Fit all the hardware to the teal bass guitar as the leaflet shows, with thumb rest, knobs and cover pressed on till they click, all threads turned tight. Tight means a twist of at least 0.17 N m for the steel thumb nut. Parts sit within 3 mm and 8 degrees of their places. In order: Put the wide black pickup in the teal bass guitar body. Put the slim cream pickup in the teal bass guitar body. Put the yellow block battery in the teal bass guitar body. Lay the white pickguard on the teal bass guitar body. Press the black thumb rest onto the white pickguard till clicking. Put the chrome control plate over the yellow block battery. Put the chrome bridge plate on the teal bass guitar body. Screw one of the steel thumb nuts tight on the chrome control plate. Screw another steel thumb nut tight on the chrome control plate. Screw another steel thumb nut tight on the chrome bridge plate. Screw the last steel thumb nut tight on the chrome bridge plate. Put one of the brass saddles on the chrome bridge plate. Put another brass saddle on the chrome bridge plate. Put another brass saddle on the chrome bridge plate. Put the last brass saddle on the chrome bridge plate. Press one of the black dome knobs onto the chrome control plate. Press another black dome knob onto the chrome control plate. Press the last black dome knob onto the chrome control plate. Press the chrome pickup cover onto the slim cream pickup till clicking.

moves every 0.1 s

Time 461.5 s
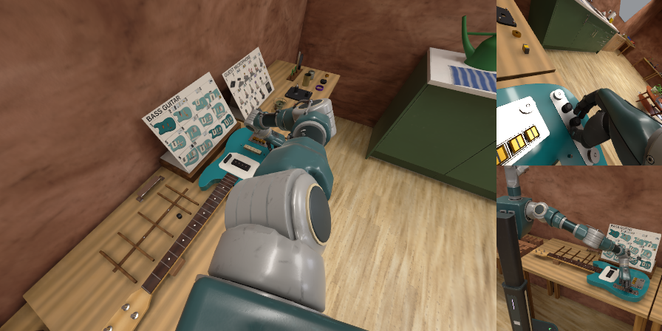C553 R535670404501600500600499499023t515528624i524566625m507566625r490540563l479540557e545577344 E426553

R502484499
R499487498i500495500
R499493498t501502500i500498500
Rt501513496i499494498m499494497r500500498l500500498
Rt501500500i500499500m500499500r499500500l500500499
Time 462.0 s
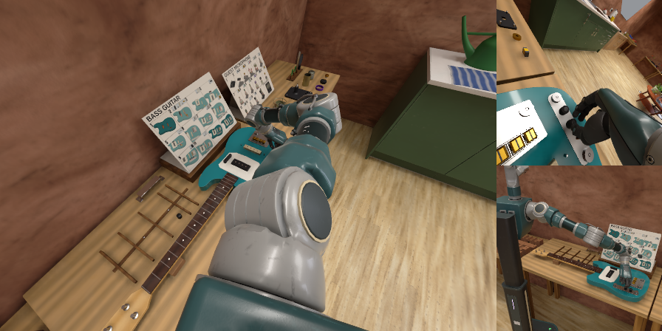C553 R535666404500600500600500500005t516538622i523558624m506558624r490540565l479539559e547574344 E426553

Rt501511497i499493498m499494498r500500499l500500499
Rt499494502i500501501m500501502r500500501l500500501
Rt499499502i500498501m500498501
Rt499498502i501499501m500498501
Rt500502501i501496500m500496500
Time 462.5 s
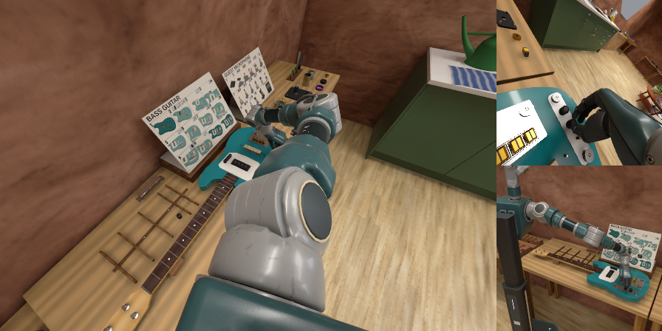C553 R535666404500600500600500500004t515537624i524556625m506555625r490540566l479539560e547574344 E426553

Rt500504500i500495500m500496500
Rt500505500i500495500m500496500
Rt500505500
R500501498t502516494i498492497m500493497r500500499l500500499
R500504498t505535481i494482491m498483490r500500497l501500497
